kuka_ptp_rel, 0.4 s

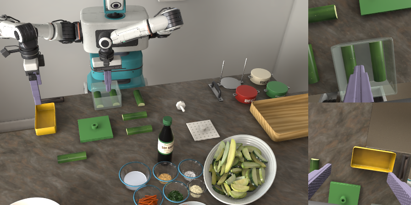R joints 128 55 -106 87 -70 106 -63, 460 -353 212, 0 0 -100, -100 -7 0, 128. L joints 122 0 -103 108 -61 70 -77, 285 -63 75, 0 0 -100, 7 -100 0, 0. Torso joints 351. Base. Camera 1623 -128 1022, -77 17 -61, 19 98 3

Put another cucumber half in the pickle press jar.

R: PTP_REL {A1 -0.10, A2 -0.01, A3 -0.03, A4 -0.07, A5 -0.04, A6 -0.08, A7 -0.08}
L: PTP_REL {A1 3.36, A2 13.72, A3 1.23, A4 9.46, A5 1.94, A6 3.50, A7 -3.44}
L: GRIP(40.0)
